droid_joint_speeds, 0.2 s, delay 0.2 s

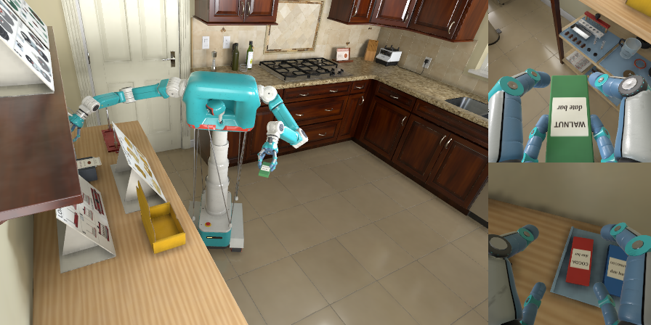R joints -25 68 37 90 -134 55 -13, 325 -824 150, 52 -57 -63, -82 -16 -54, 89, tips 0 -51 123, 52 0 123, 0 52 123, -51 0 123. L joints 34 41 -19 118 -145 79 -17, 552 233 170, 75 -23 -63, 21 -81 54, 63, tips 0 37 123, 37 0 123, 0 -40 123, -40 0 123. Torso joints 477. Base. Camera 1830 -3 1029, -83 8 -55, 4 100 9

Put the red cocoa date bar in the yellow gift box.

[0.42, 0.01, -0.34, -0.55, -0.17, -0.15, 0.02, 0.29, 0.000, 0.000, 0.000, 0.000, 0.000, 0.000, 0.000, 0.000, 0.000, 0.000, 0.000, 0.000, -0.01, 0.01, 0.01, 0.01, 0.00, 0.00, 0.00, 0.62, 0.000, 0.000, 0.000, 0.000, 0.000, 0.000, 0.000, 0.000, 0.000, 0.000, 0.000, 0.000, 0.000, 0.000, 0.000, 0.00]
